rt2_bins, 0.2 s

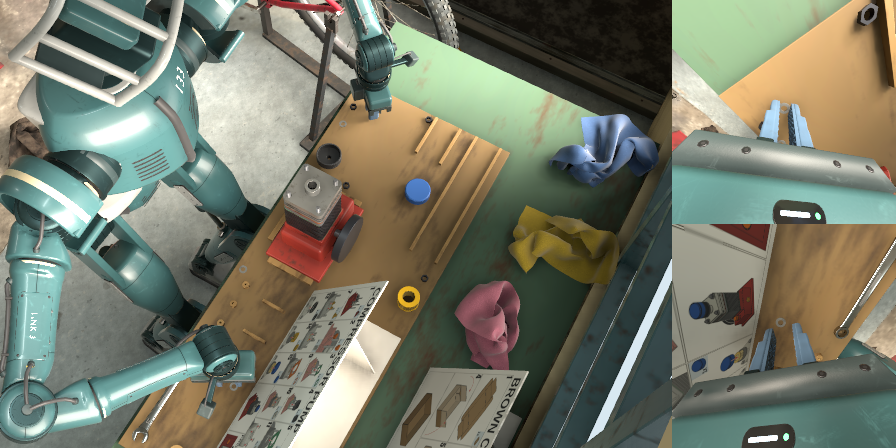R 368 -266 58, -1 0 -100, -87 -48 0, 25. L 321 381 27, 0 0 -100, 69 -72 0, 14. Base. Camera 750 -527 1696, -20 35 -91, 87 48 -1

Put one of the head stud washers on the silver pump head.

0 128 128 128 128 128 128 198 129 127 146 128 128 128 255 128 128 128
